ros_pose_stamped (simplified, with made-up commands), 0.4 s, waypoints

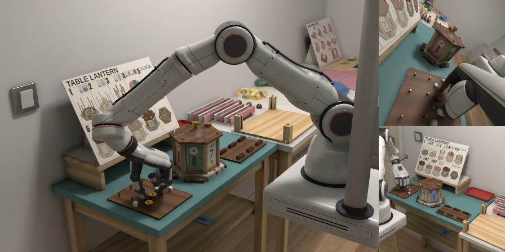R 531 260 29, 0 0 -100, -34 -94 0, 21, tips 21 37 176, 21 96 178, 9 62 106, -14 57 94, -30 55 84. Base. Camera -338 1160 720, 58 -73 -35, -79 -61 -3
pose: {position: {x: 0.5312, y: 0.2597, z: 0.0294}, orientation: {x: 0.985, y: -0.172, z: 0.001, w: 0.000}}
gripper: {position: 0.0209}
thumb: {thumb_x: 0.0212, thumb_y: 0.0367, thumb_z: 0.1764}
index: {index_x: 0.0213, index_y: 0.0958, index_z: 0.1779}
middle: {middle_x: 0.0089, middle_y: 0.0619, middle_z: 0.1057}
ring: {ring_x: -0.0139, ring_y: 0.0571, ring_z: 0.0937}
little: {little_x: -0.0301, little_y: 0.0552, little_z: 0.0843}
base: {forward: 0.0000, left: 0.0000, turn_left: 0.000}

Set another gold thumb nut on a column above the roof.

pose: {position: {x: 0.5306, y: 0.2594, z: 0.0303}, orientation: {x: 0.983, y: -0.185, z: 0.000, w: 0.002}}
gripper: {position: 0.0137}
thumb: {thumb_x: 0.0212, thumb_y: 0.0407, thumb_z: 0.1764}
index: {index_x: 0.0211, index_y: 0.0902, index_z: 0.1780}
middle: {middle_x: 0.0087, middle_y: 0.0618, middle_z: 0.1057}
ring: {ring_x: -0.0138, ring_y: 0.0569, ring_z: 0.0936}
little: {little_x: -0.0305, little_y: 0.0560, little_z: 0.0838}
